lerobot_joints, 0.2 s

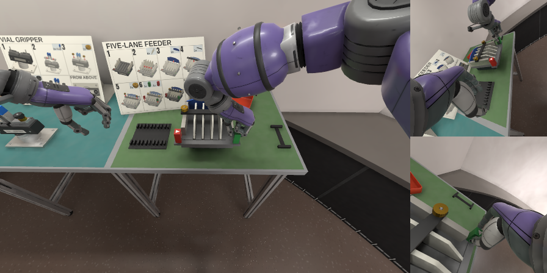R joints 128 9 -124 87 96 -98 162, 494 -104 120, -3 -3 -100, -3 -100 3, 5, tips 16 33 124, 17 62 125, 7 45 63, -10 43 55. L joints 125 82 -101 111 107 -55 -28, 452 298 197, 0 0 -100, -63 78 0, 35, tips 15 -21 124, 24 -72 126, 6 -72 125, -10 -40 66. Torso joints 444. Base. Head 0 50. Camera 158 0 504, 64 0 -76, 0 -100 0
{"right_j1.pos": 128.0, "right_j2.pos": 9.4, "right_j3.pos": -123.7, "right_j4.pos": 86.6, "right_j5.pos": 96.2, "right_j6.pos": -97.7, "right_j7.pos": 162.0, "right_grip.pos": 6, "right_thumb_x.pos": 15.9, "right_thumb_y.pos": 33.1, "right_thumb_z.pos": 124.2, "right_index_x.pos": 16.8, "right_index_y.pos": 62.0, "right_index_z.pos": 125.2, "right_middle_x.pos": 6.5, "right_middle_y.pos": 44.9, "right_middle_z.pos": 63.1, "right_ring_x.pos": -9.9, "right_ring_y.pos": 42.7, "right_ring_z.pos": 55.4, "left_j1.pos": 125.0, "left_j2.pos": 82.5, "left_j3.pos": -100.8, "left_j4.pos": 110.8, "left_j5.pos": 107.3, "left_j6.pos": -55.4, "left_j7.pos": -27.9, "left_grip.pos": 37, "left_thumb_x.pos": 14.5, "left_thumb_y.pos": -21.4, "left_thumb_z.pos": 124.2, "left_index_x.pos": 23.8, "left_index_y.pos": -71.5, "left_index_z.pos": 125.6, "left_middle_x.pos": 6.0, "left_middle_y.pos": -72.0, "left_middle_z.pos": 125.4, "left_ring_x.pos": -10.0, "left_ring_y.pos": -40.0, "left_ring_z.pos": 66.2, "t1.pos": 444.3, "forward.pos": 0.0, "left.pos": 0.0, "turn_left.pos": 0.0, "pan.pos": -0.1, "tilt.pos": 49.9}

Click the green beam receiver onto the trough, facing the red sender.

{"right_j1.pos": 128.3, "right_j2.pos": 9.7, "right_j3.pos": -123.6, "right_j4.pos": 86.8, "right_j5.pos": 96.3, "right_j6.pos": -98.0, "right_j7.pos": 161.8, "right_grip.pos": 0, "right_thumb_x.pos": 17.3, "right_thumb_y.pos": 55.4, "right_thumb_z.pos": 116.1, "right_index_x.pos": 18.7, "right_index_y.pos": 41.6, "right_index_z.pos": 117.7, "right_middle_x.pos": 6.5, "right_middle_y.pos": 44.4, "right_middle_z.pos": 63.3, "right_ring_x.pos": -9.9, "right_ring_y.pos": 42.3, "right_ring_z.pos": 56.0, "left_j1.pos": 125.0, "left_j2.pos": 82.5, "left_j3.pos": -100.8, "left_j4.pos": 110.9, "left_j5.pos": 107.2, "left_j6.pos": -55.4, "left_j7.pos": -27.8, "left_grip.pos": 37, "left_thumb_x.pos": 14.7, "left_thumb_y.pos": -21.6, "left_thumb_z.pos": 124.2, "left_index_x.pos": 23.8, "left_index_y.pos": -71.6, "left_index_z.pos": 125.5, "left_middle_x.pos": 6.5, "left_middle_y.pos": -72.6, "left_middle_z.pos": 125.3, "left_ring_x.pos": -9.9, "left_ring_y.pos": -39.8, "left_ring_z.pos": 65.6, "t1.pos": 444.7, "forward.pos": 0.2, "left.pos": 0.0, "turn_left.pos": 0.0, "pan.pos": -0.1, "tilt.pos": 49.8}
